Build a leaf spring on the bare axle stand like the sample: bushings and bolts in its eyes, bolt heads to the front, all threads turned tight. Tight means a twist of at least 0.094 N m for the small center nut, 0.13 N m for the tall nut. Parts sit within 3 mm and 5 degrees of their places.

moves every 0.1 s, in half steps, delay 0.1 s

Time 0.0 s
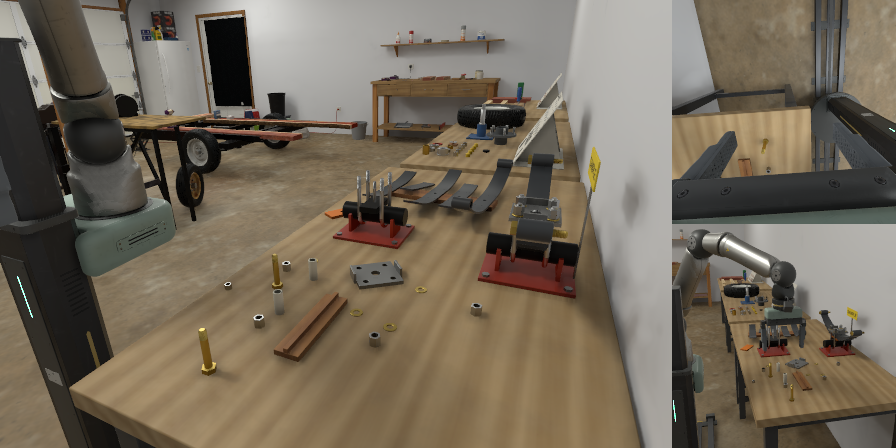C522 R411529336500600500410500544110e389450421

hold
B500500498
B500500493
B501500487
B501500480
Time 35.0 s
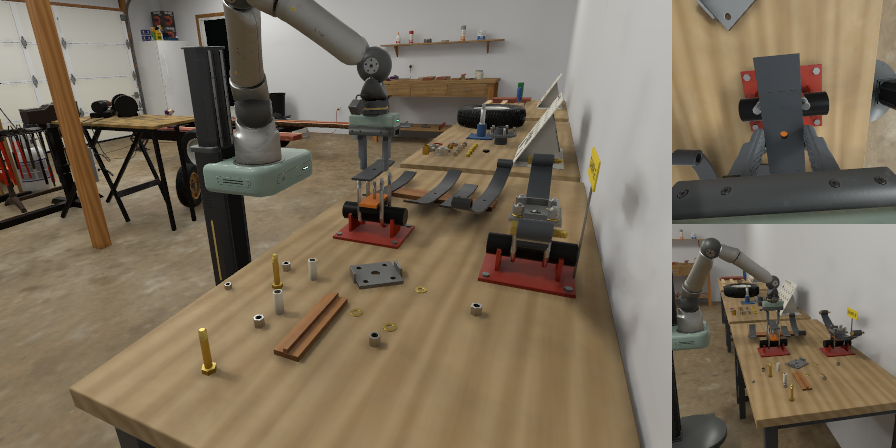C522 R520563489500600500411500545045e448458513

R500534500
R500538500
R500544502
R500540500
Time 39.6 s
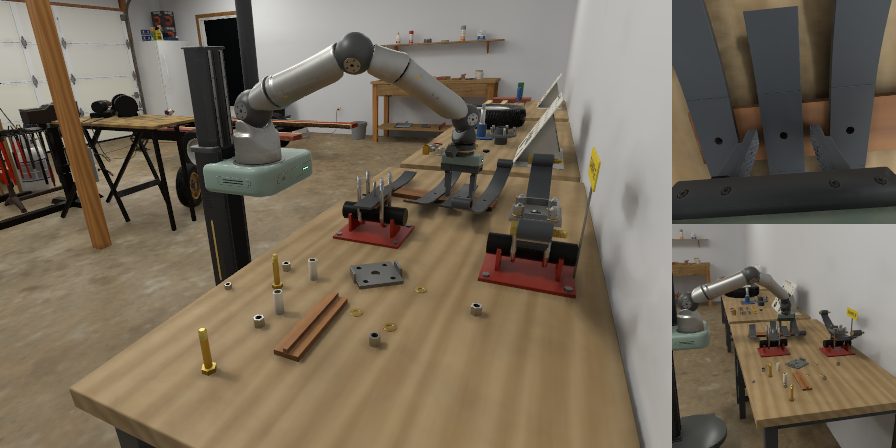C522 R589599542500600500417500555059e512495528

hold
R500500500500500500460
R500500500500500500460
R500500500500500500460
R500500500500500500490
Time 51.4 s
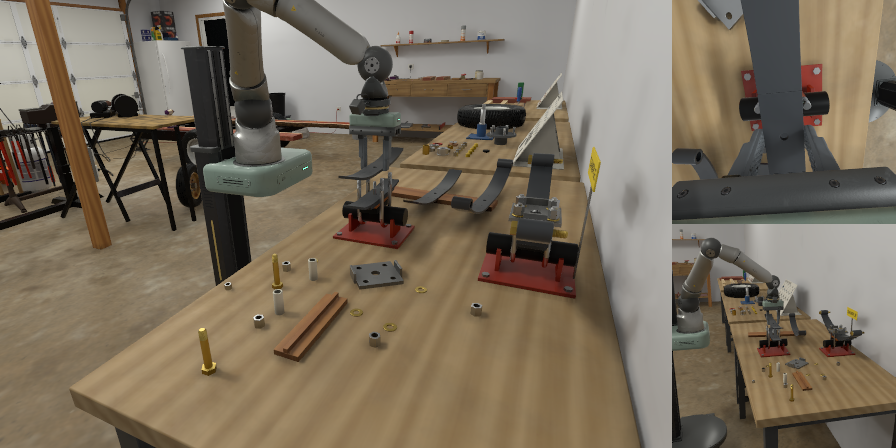C522 R521560488500600500410500544045e447457515

hold
R502510502
R502526502498502500500
R500532500
R498530500
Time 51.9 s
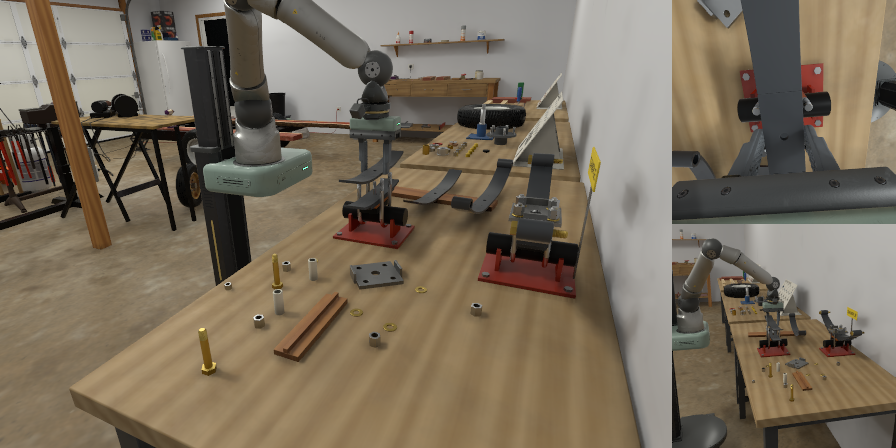C522 R521565489500600500411500545045e448458513

R500532500
R500536500
R500532500
R500524500
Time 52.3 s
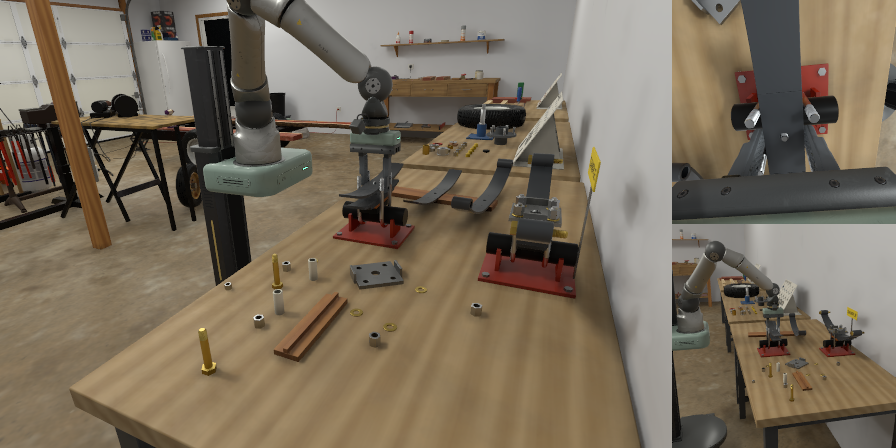C522 R521573488500600499411500545045e451461510

R500512502
R500500500
R500496500
hold
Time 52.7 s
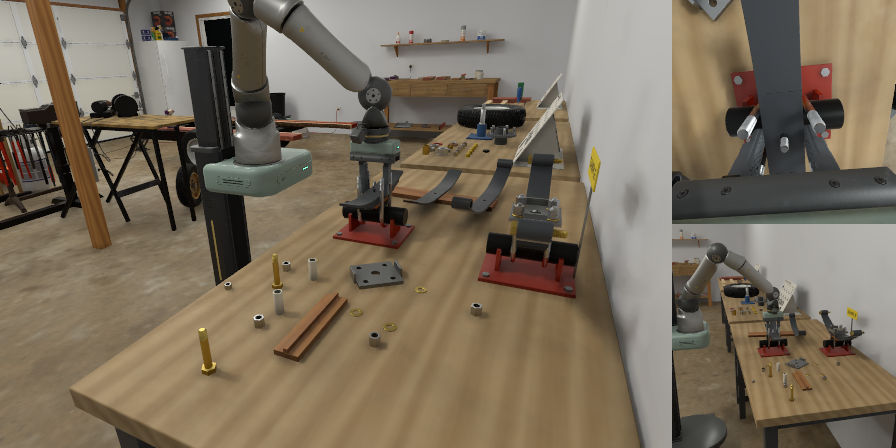C522 R521576489500600500411500545045e452462509

R500500500500500500514
hold
hold
hold
R500496500
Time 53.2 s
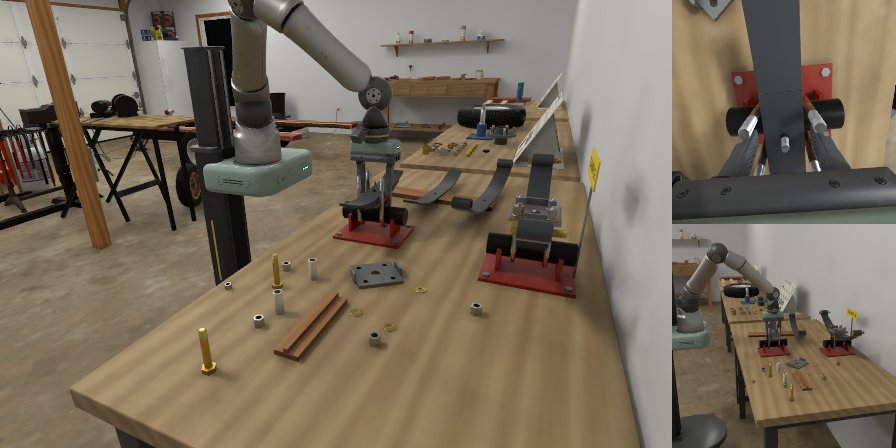C522 R521576489500600500411500545059e452462509

R500476500
R500450500
R502424502e476472527
R505410509e477470533
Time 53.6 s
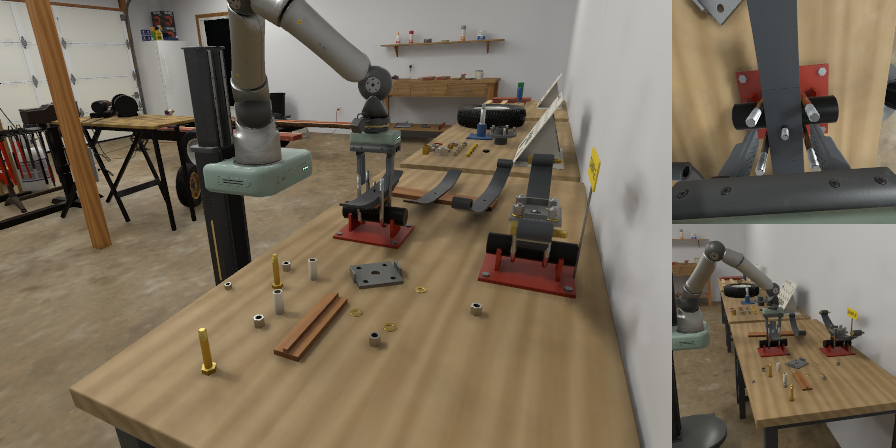C522 R521566489500600499411500545059e449458513

R520432527
R539466548500502500500
R560502572502504502500
R573524590502506500500
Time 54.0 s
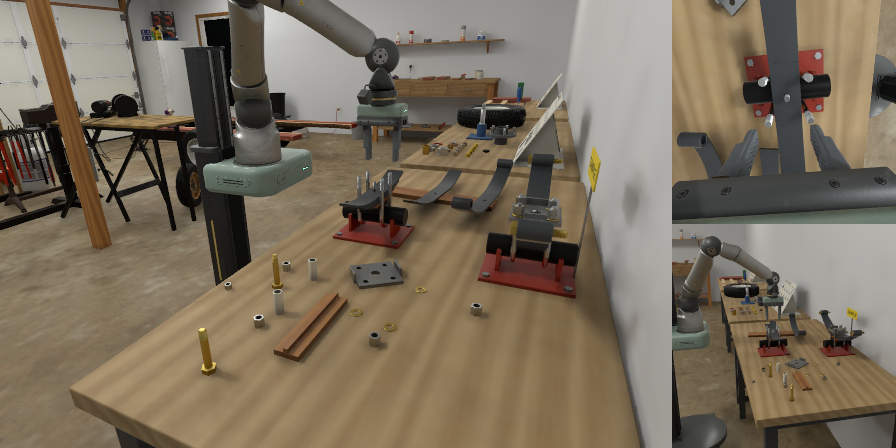C522 R527556496500600499411500546059e449455518

R582534597500506500500
R582532597500506500500
R582532599500506500500e580526508
R580534599500506500500
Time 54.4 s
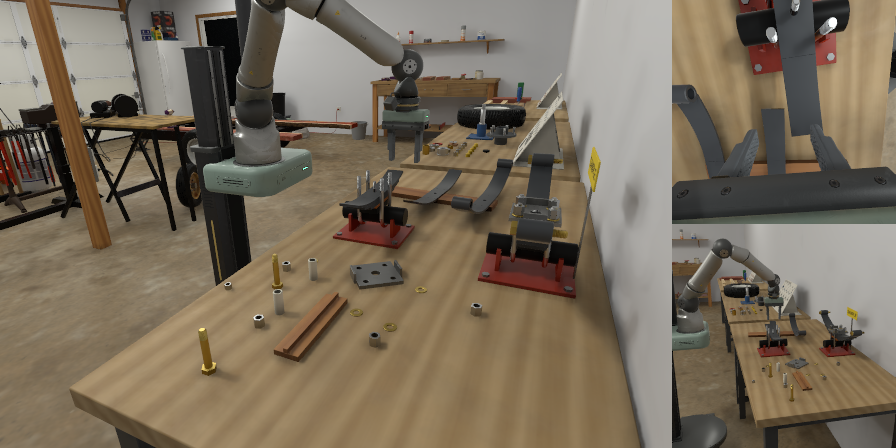C522 R547564520499600500414499550059e470459521

R580534599500504500500
R582534597500504498500
R577540593500506498500
R570550585
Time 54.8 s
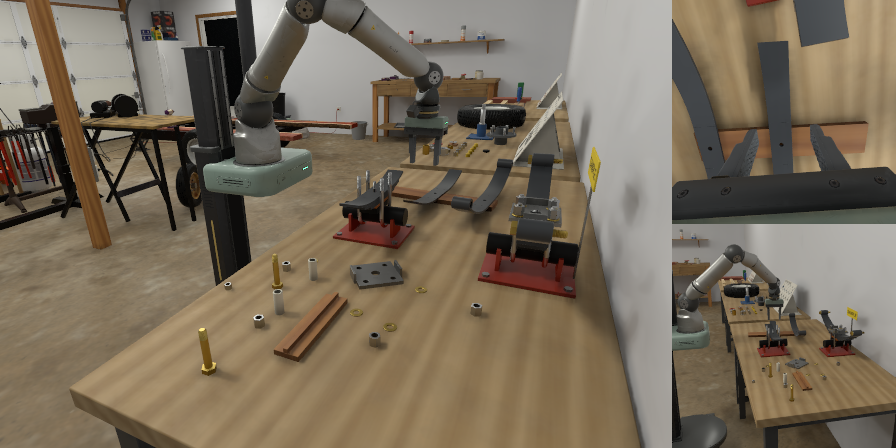C522 R565572542499600500416499554059e489467526

R553568565500504500500
R536580542e559554511
R519570521e540544502
R507552509e522528499
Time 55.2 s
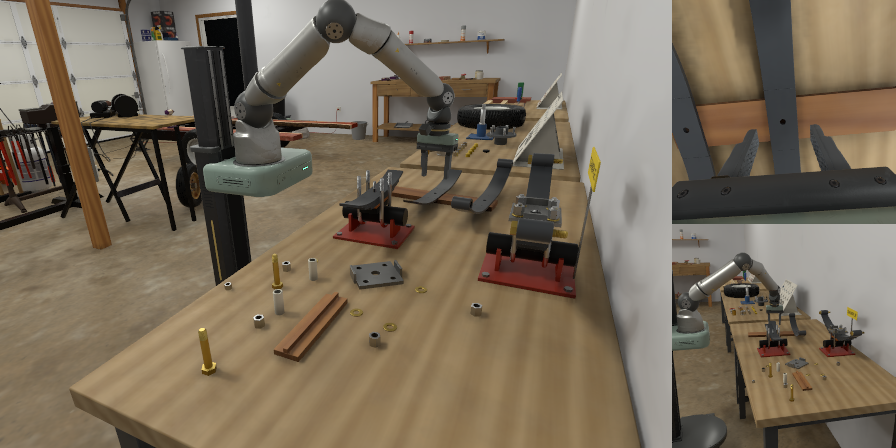C522 R573586552499600500417499555059e500476530

R500526502e508512499
R500508500e500502498
hold
hold
hold
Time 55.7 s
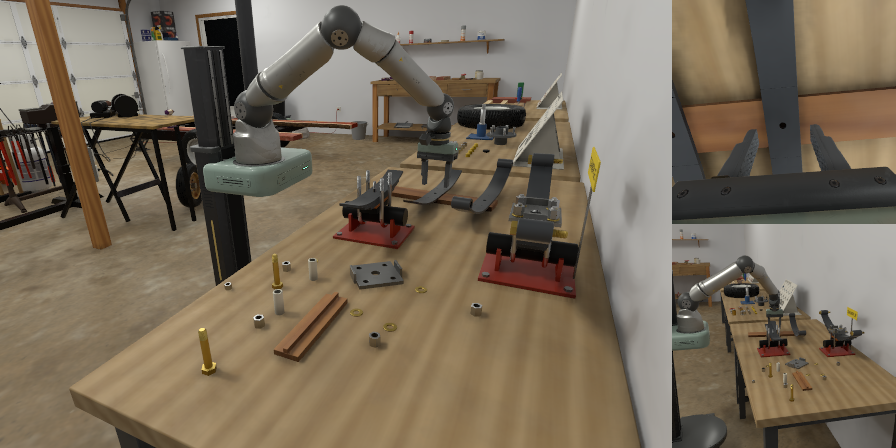C522 R573591552499600500417499555059e504480530

R500516498
R502532498500500498500
R502536498
R500528500
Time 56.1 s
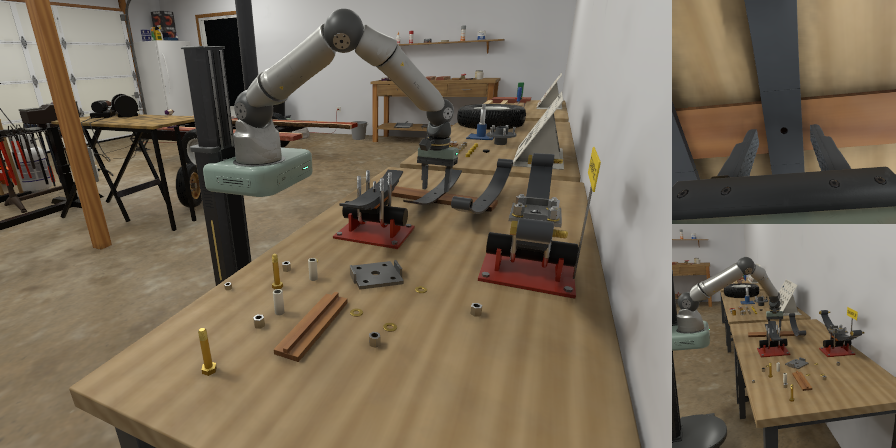C522 R574596552500600500417500555059e505482530

R500516500
R500506500
hold
hold
R500500500500500500460
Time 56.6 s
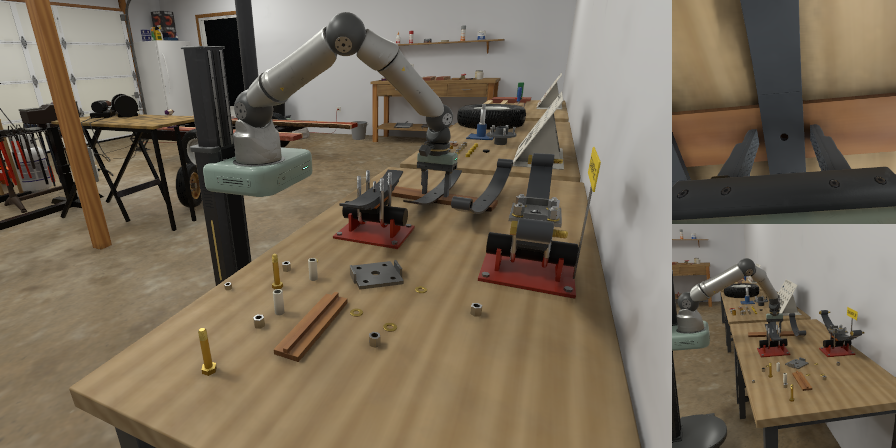C522 R574599552500600500417500555059e506484530

R500500500500500500460
R500500500500500500460
R500500500500500500490
R500500500500500500490
R500500500500500500490
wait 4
R500476500
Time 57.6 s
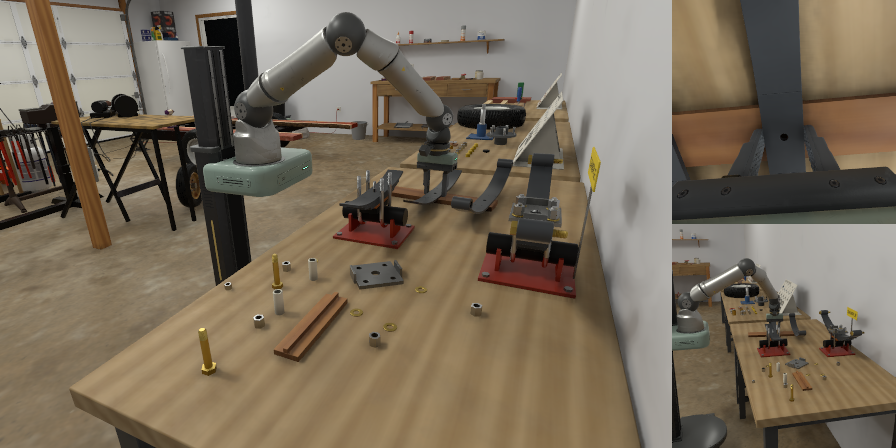C522 R574599552500600500417500555045e506484530

R500448500
R502408500
R500380500
R497372495e453444503
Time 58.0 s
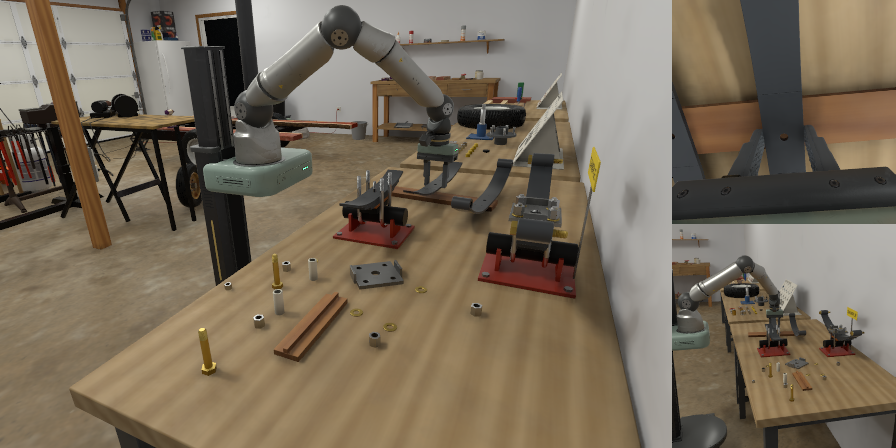C522 R574589552500600500417500555045e503478530

R490382486
R471414463500498500500
R449446438500496500500
R430470415500496500500
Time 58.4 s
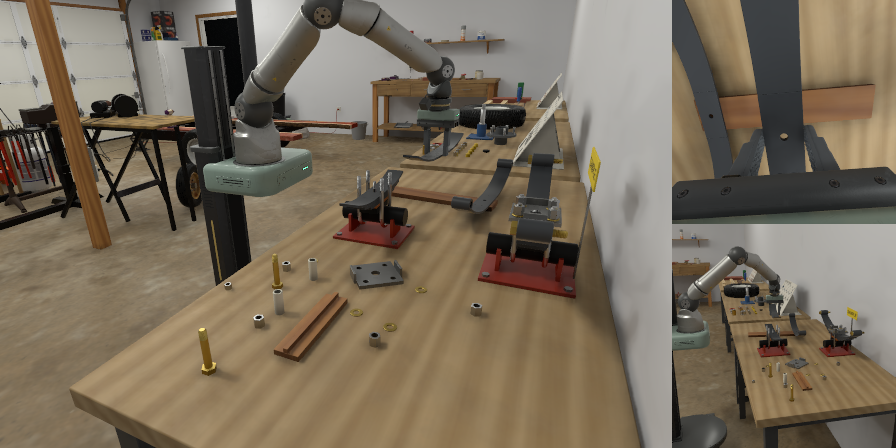C522 R569564547500600500416500554045e487464529

R420480403500496500500
R416484400498496502500e420474468
R414484398498496502500e421478472
R416484398500496500500
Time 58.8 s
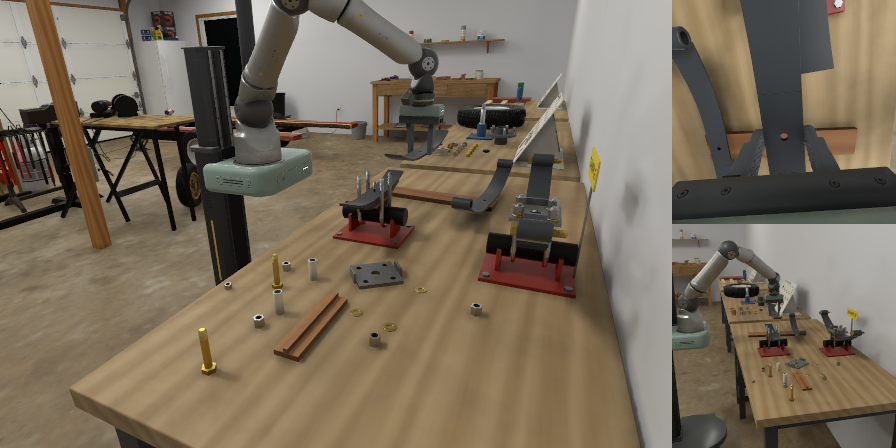C522 R552561526500600500414500551045e470458522

R416484400500496500500
R416484400500496500500
R418484401500496500500
R423486407498496502500
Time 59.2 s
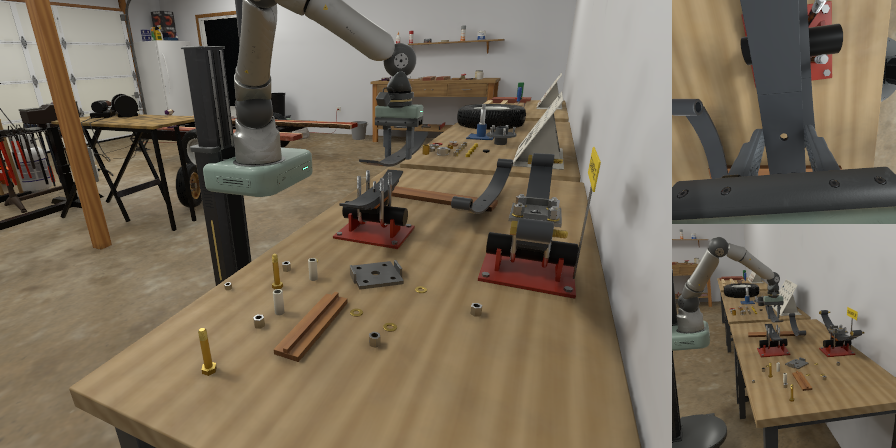C522 R533558503501600501412500547045e453455519

R435490423498496502500e451500487
R457504451e470508483
R478518472e490510484
R495514491e501506492
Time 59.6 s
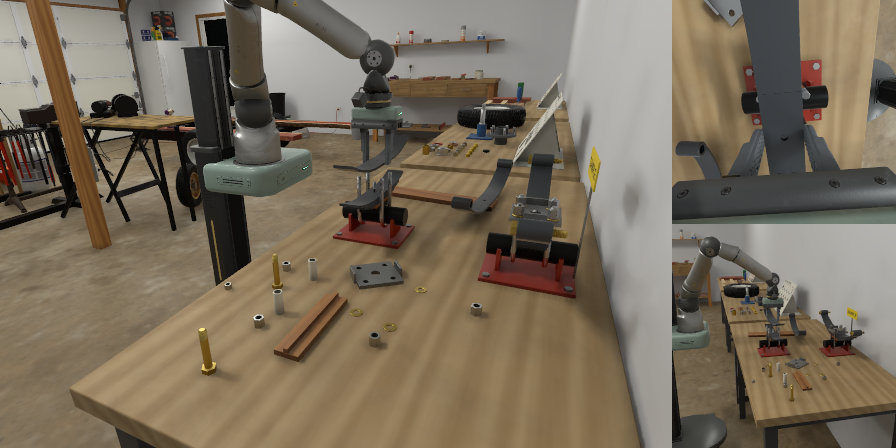C522 R521558489500600500411500545045e446455516

R498500500e502502498
Re500500502
hold
hold
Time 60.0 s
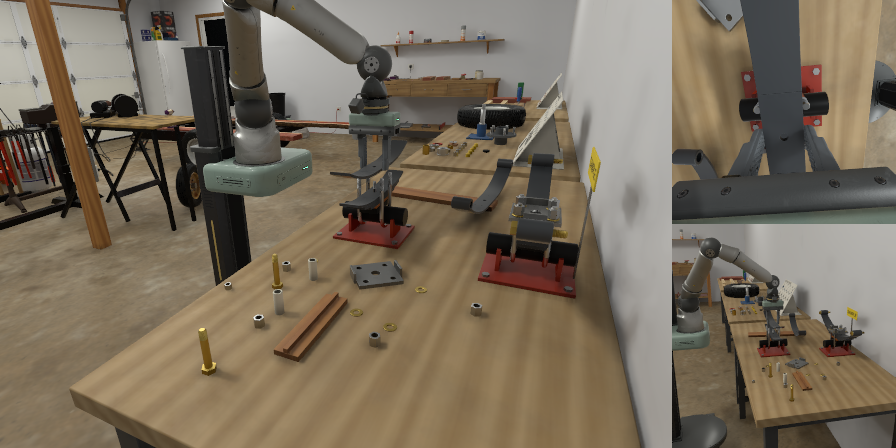C522 R520560488500600500411500545045e446456515

hold
R502510500
R502524500
R502530500
R500528500
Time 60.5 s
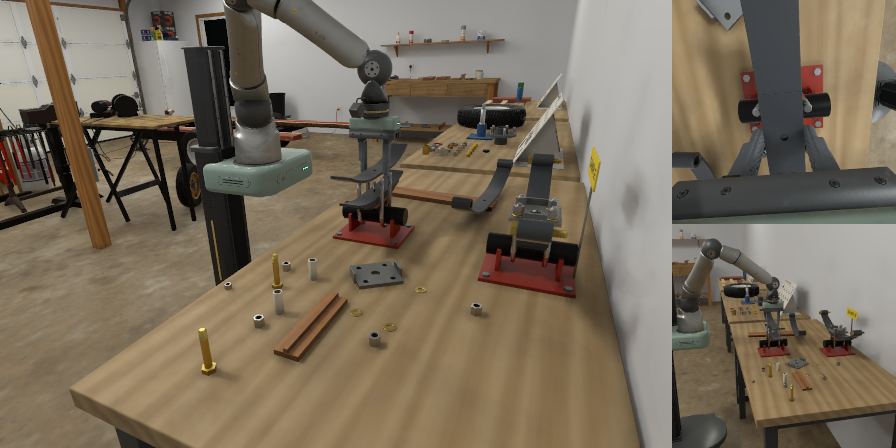C522 R521563488500600500411500545045e447458514

R498528500
R500530502
R500528500
R500522500
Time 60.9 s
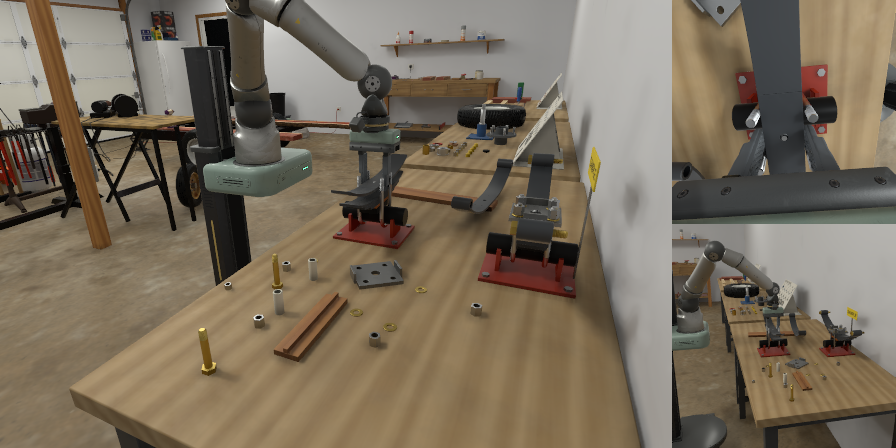C522 R521572488500600499411500545045e450461510

hold
R500498502
R500496500500498500500
hold
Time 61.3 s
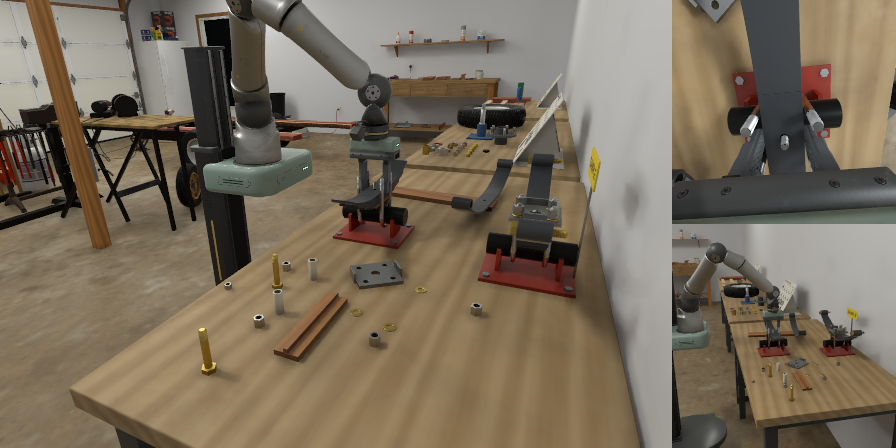C522 R521574488500600500411500545045e451462509

hold
R500500500500502500514
hold
hold
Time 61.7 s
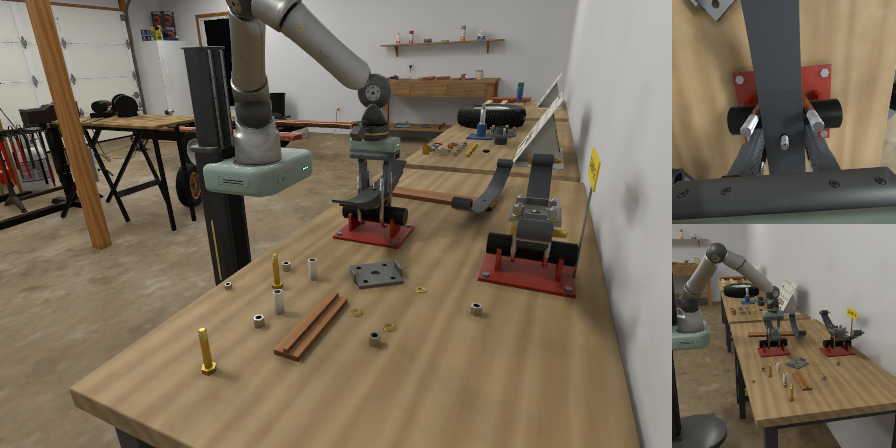C522 R521574488500600500411500545059e451462509

hold
R500498500
R500478500
R500454500
R500428502
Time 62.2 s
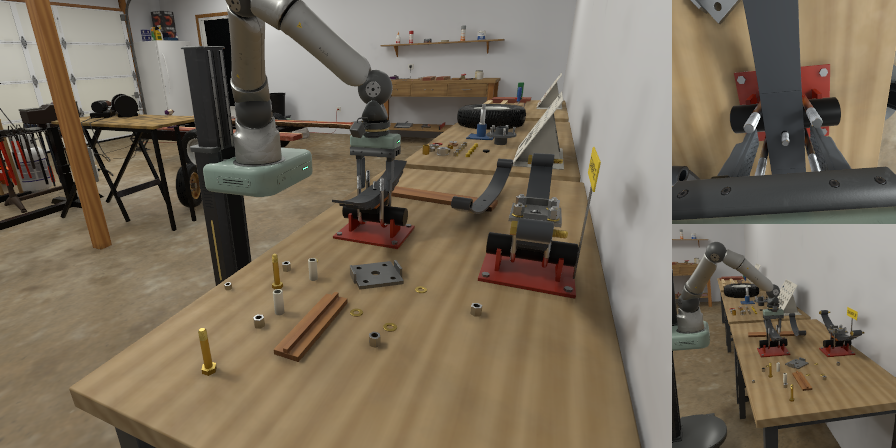C522 R521571488500600500411500545059e450461510

R504416503
R521430511
R541462522
R570500535500502500500
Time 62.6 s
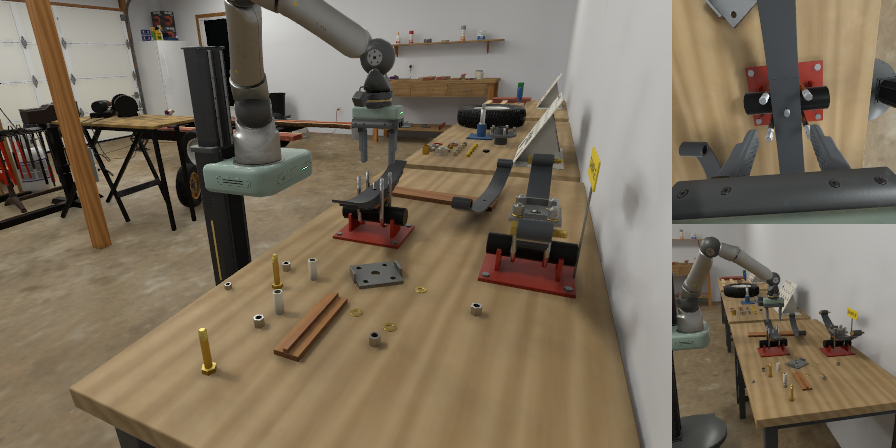C522 R525555491500600500411500545059e449455517

R588528546500504500500
R600540549500504500500
R601544552500504500500e588546483
R603544554500506500500e591552489
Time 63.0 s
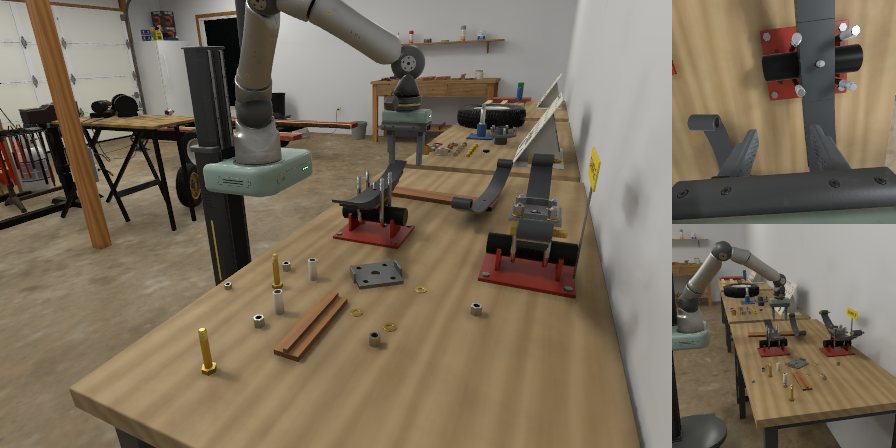C522 R543561500500600500412500547059e461460515

R605544554e593552500
R603544554500504500500e592554508
R603544554500504498500e593558516
R603544552498504498500e590562522
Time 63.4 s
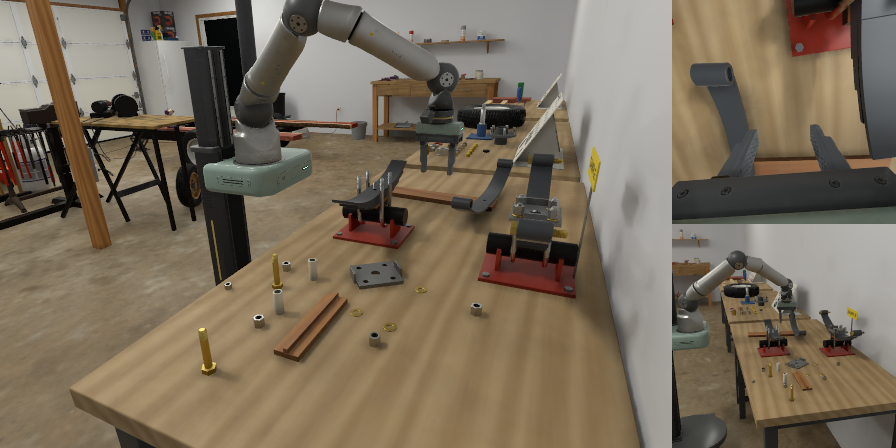C522 R569573513500600501414499551059e487476515

R603542554498504500500
R603544554500504500500
R603544554500504498500
R596540549500504498500
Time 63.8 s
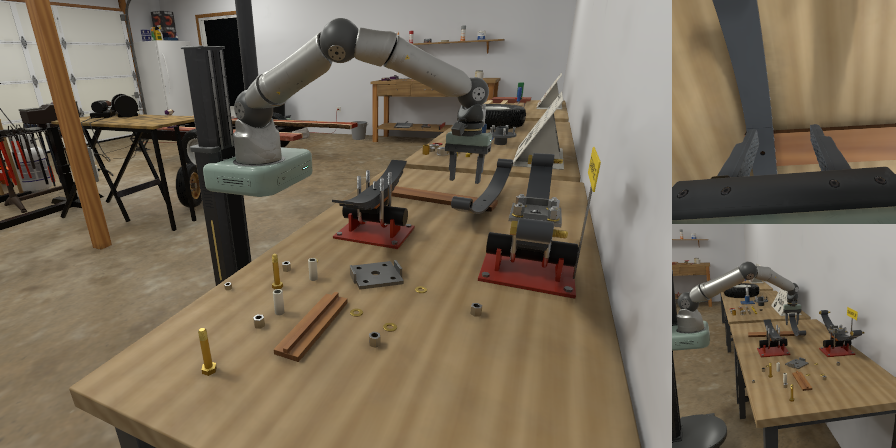C522 R592582525499600500415499553059e507492523

R583538541500504498500
R553538526
R525534512
R510518501
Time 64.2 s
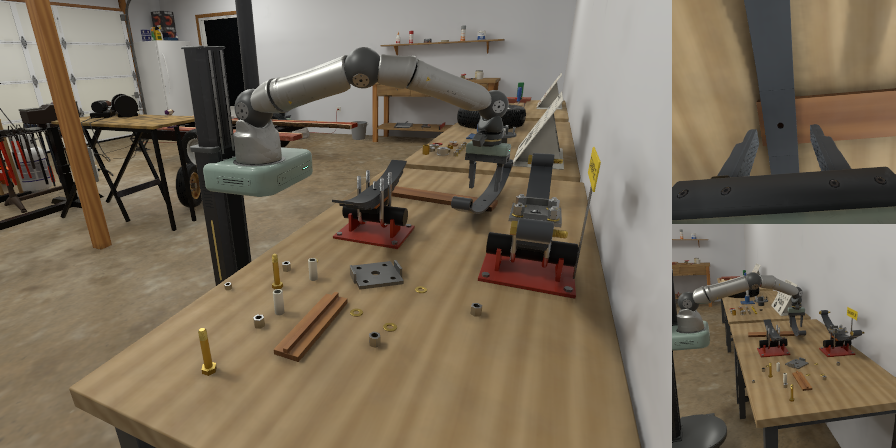C522 R604590532500600500416499555059e517504531

R504506501
hold
hold
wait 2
R500516498
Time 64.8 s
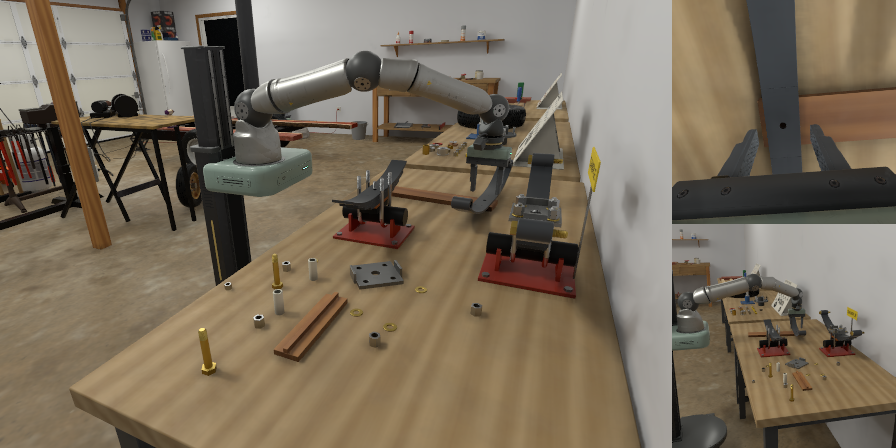C522 R605591532500600500416500555059e518506532

R502532498498502500500
R502536498
R500530500
R500516500
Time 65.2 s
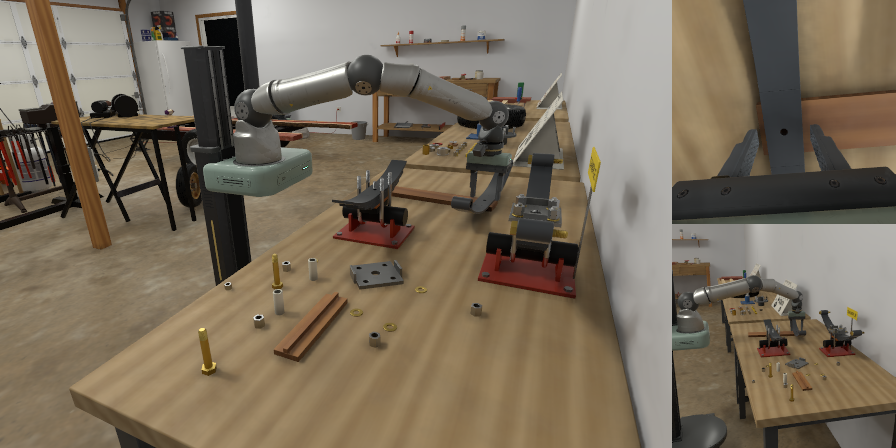C522 R605597531500600500417501556059e519510532

R500506500
hold
R500500500500500502460
R500500500500500502460
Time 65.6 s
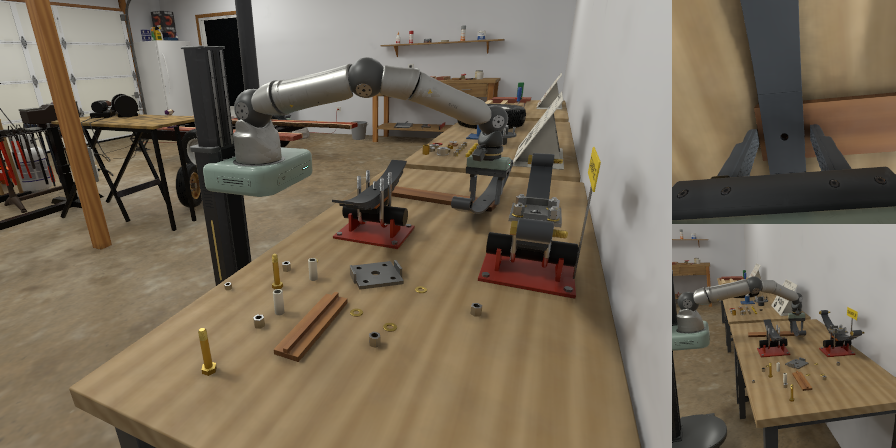C522 R605599531500600500417501556059e519510532

R500500500500500500460
R500500500500500500490
R500500500500500500490
R500500500500500500490
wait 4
R498476498
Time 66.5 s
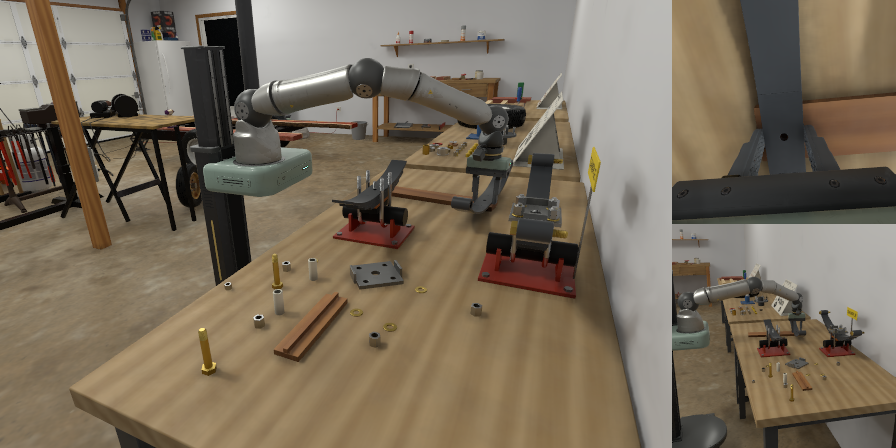C522 R605599531500600500417500556045e520510532

R491450495
R470418483500498498500e466434473
R446396472e444410455
R419406458500498500500e425400450
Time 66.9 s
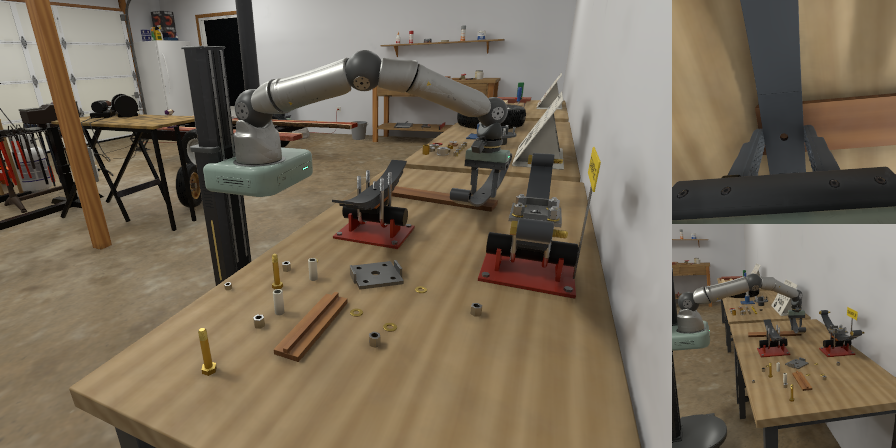C522 R600588529500600500416500554045e512498527

R402424451500496500500
R393440445
R391440443500498500500
R391440445500496502500
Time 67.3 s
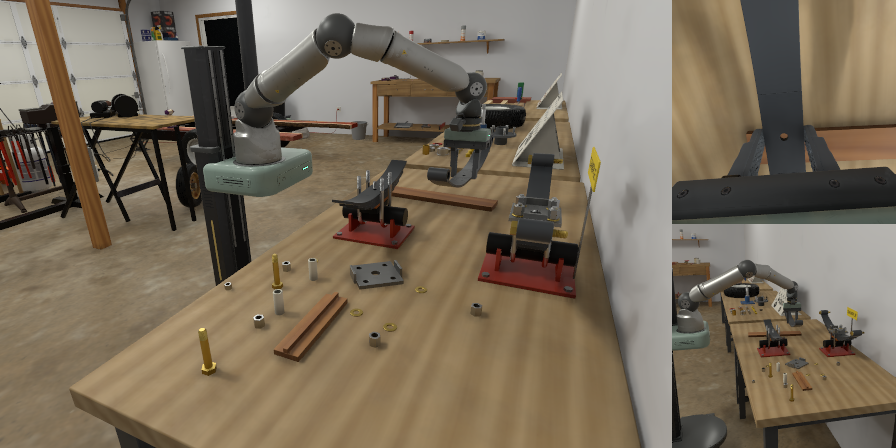C522 R579574518500600500415500552045e492478517

R391440445500496502500
R391442445500498502500
R391442445498498500500e400444493
R391442445498496500500e401448501
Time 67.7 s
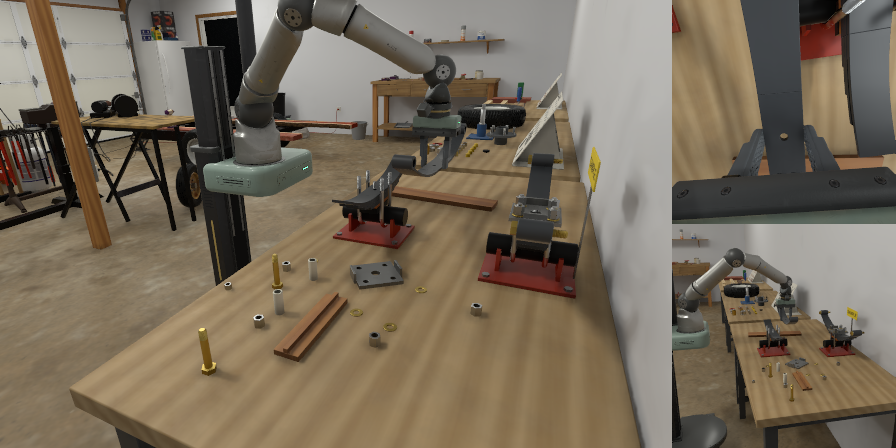C522 R558564508500600500413500549045e476467515

R391442443
R395446446500498502500
R399454448500498502500
R417486457500498500500
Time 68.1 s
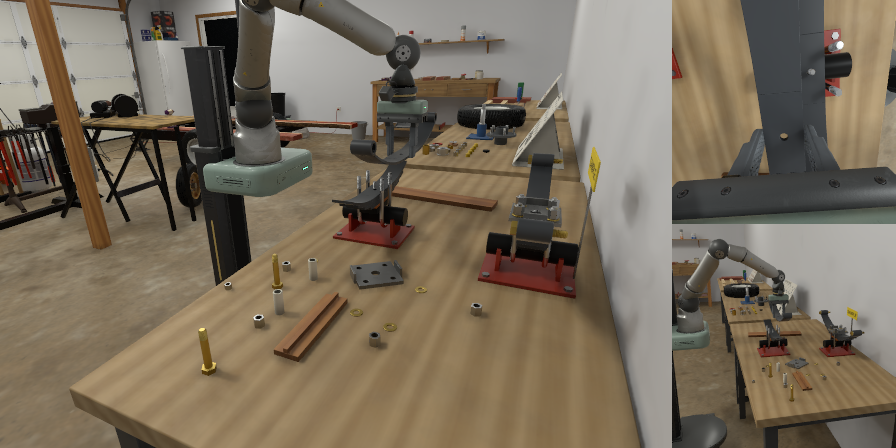C522 R532553494500600500411500546045e451455518

R438518468
R466534483
R487532492
R498518500
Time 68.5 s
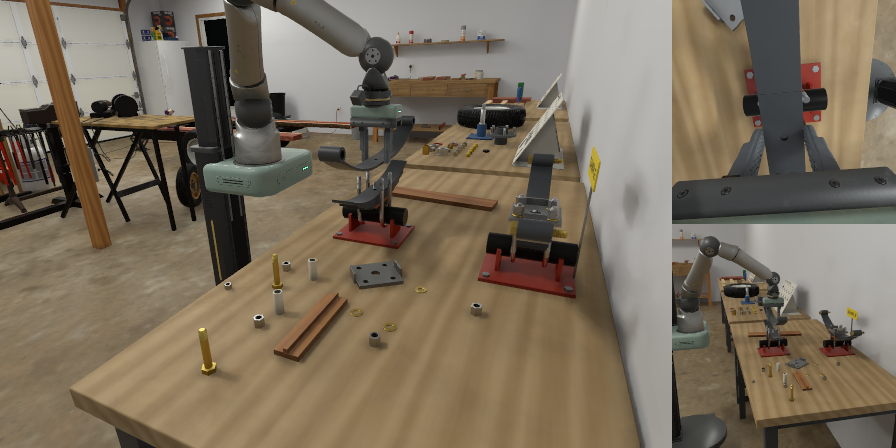C522 R521557489500600500411500545045e446455517

R500502500500498500500
hold
hold
hold
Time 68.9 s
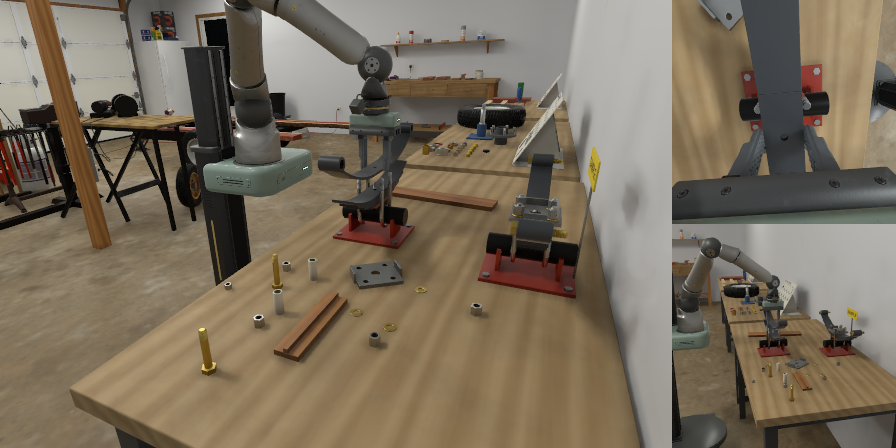C522 R521560488500600500411500545045e447456515

hold
R500508502
R500524502
R500530502
R500524500
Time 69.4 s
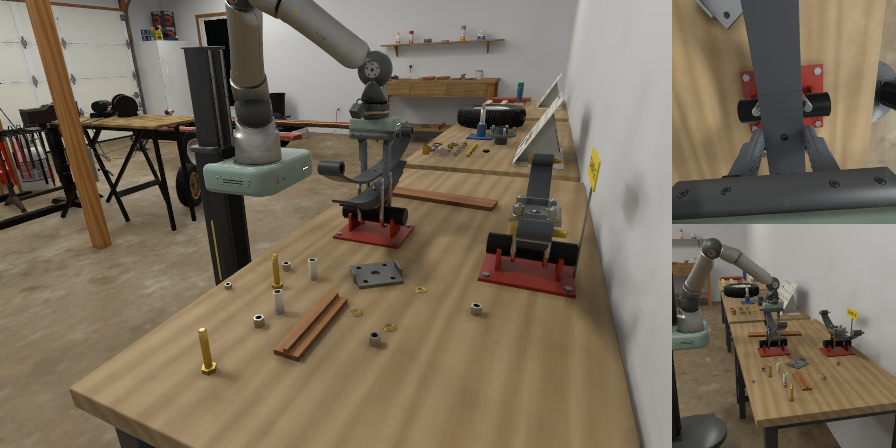C522 R521565488500600500411500545045e449458513

R500520502
R500516502
R500514500
R500510500
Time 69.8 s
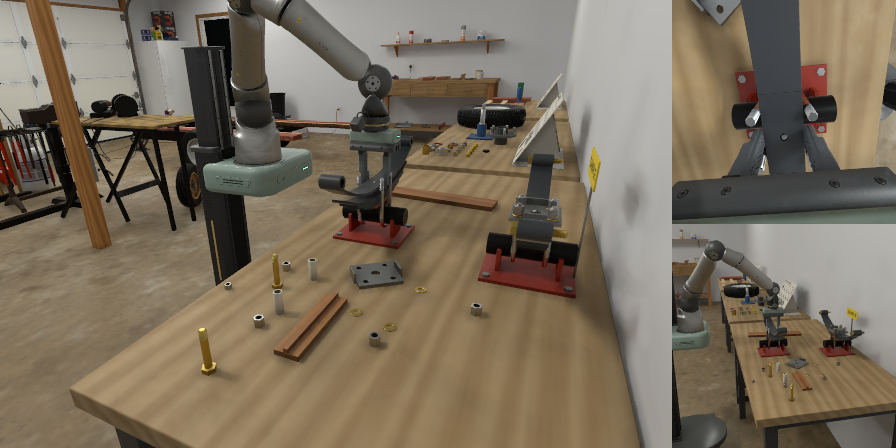C522 R521571488500600500411500545045e450460511

R498504502
R500496502
hold
hold
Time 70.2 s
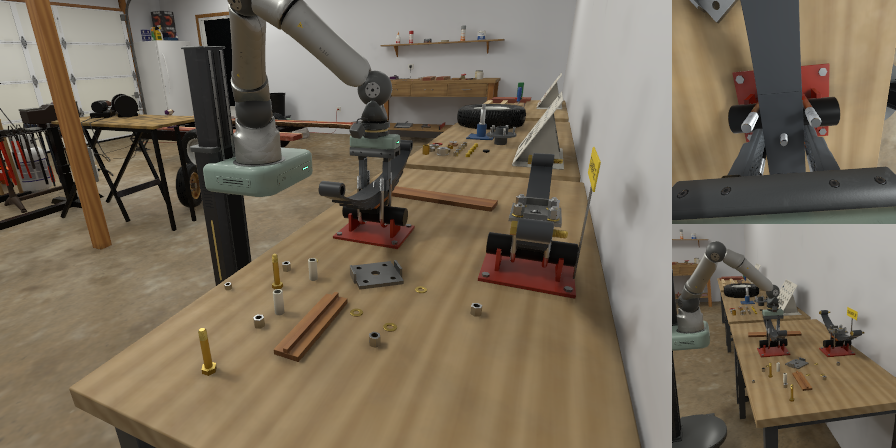C522 R520573489500600500411500545045e451461511

R500492500
R500492500500498500500
hold
hold
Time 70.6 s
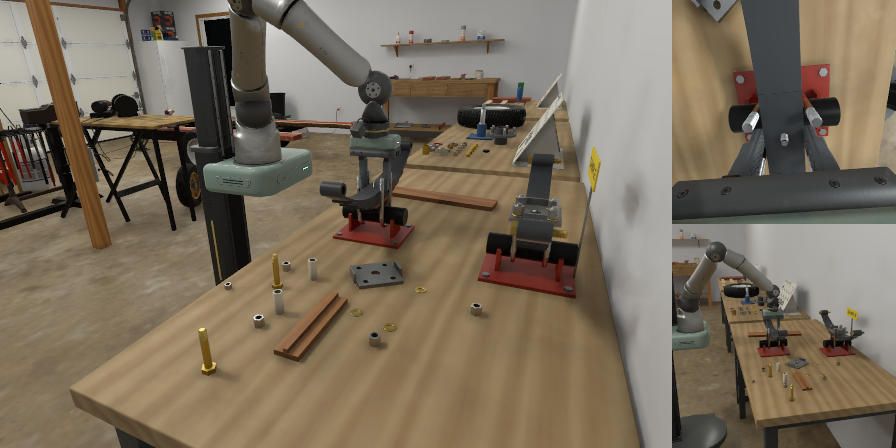C522 R521573488500600500410500544045e451461511

hold
R500492500500502500500
hold
hold
R500500500500500500514
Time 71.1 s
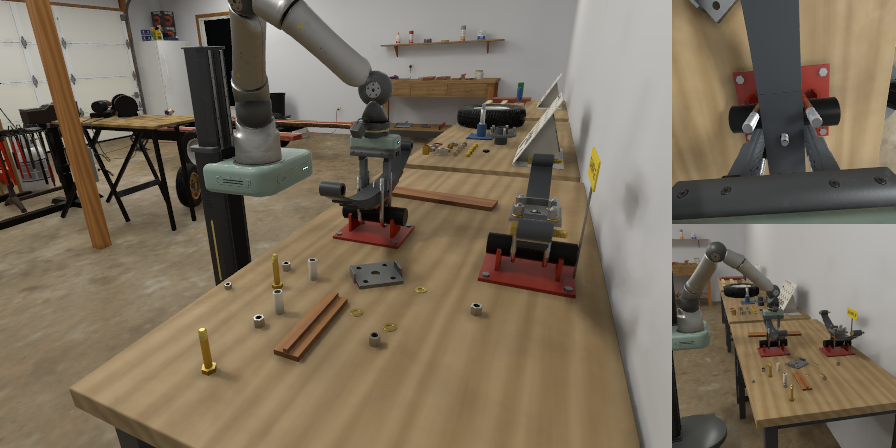C522 R521573488500600500411500545045e451461511

hold
R498500502500500500500
hold
R498488502e492498501
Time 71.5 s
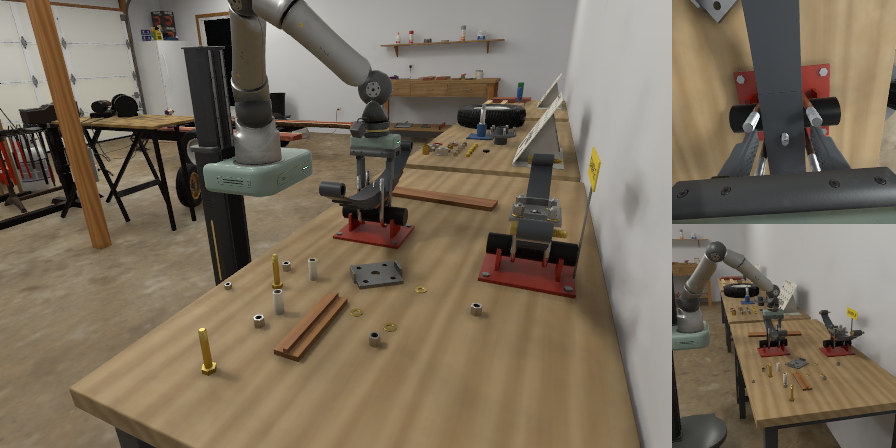C522 R521573489500600500411500545059e451461511

R500464500e484488510
R496434497e478476525
R493404495500502500500e472464540
R480404485500508500500e467464542
